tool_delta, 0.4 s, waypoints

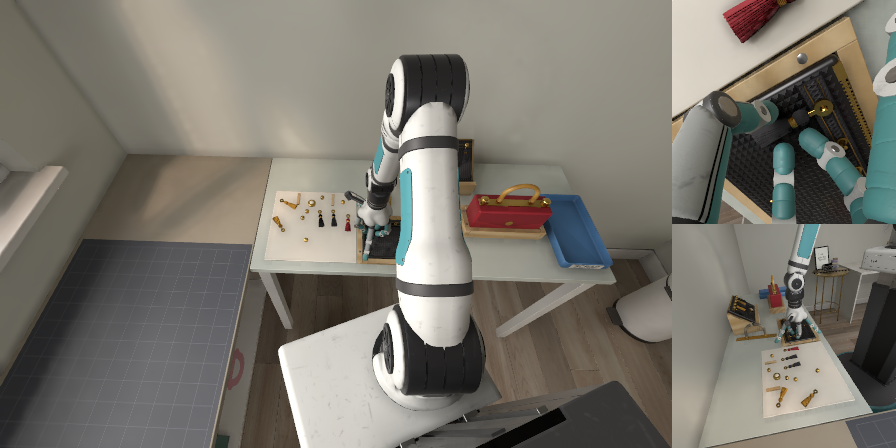R 122 889 571, 0 100 0, 100 0 6, 26, tips 0 -21 147, 106 -35 136, 12 17 147, -12 17 146, -106 -35 135. Camera 924, 0 83 56, 100 0 0

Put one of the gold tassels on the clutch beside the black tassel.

R501500493500500500501t500500500i506499494m500500500r500500500l494498494
